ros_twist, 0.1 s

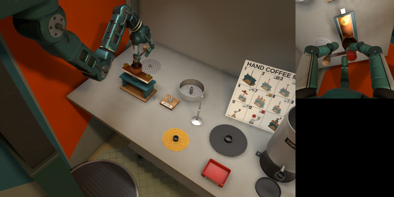R 523 68 1007, 0 1 -100, -76 65 0, 33, tips 0 -26 152, 19 11 151, -23 13 152. Base. Camera -157 -611 1774, 48 45 -75, 67 -74 -2

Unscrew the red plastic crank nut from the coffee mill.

twist: {linear: {x: -0.087, y: 0.020, z: 0.003}, angular: {x: 0.00, y: 0.00, z: 0.00}}
gripper: {position: 0.034}
thumb: {thumb_x: 0.000, thumb_y: 0.000, thumb_z: 0.000}
index: {index_x: 0.010, index_y: 0.008, index_z: -0.006}
middle: {middle_x: 0.000, middle_y: 0.000, middle_z: 0.000}
cmd_vel: {linear: {x: 0.003, y: 0.000}, angular: {z: 0.00}}
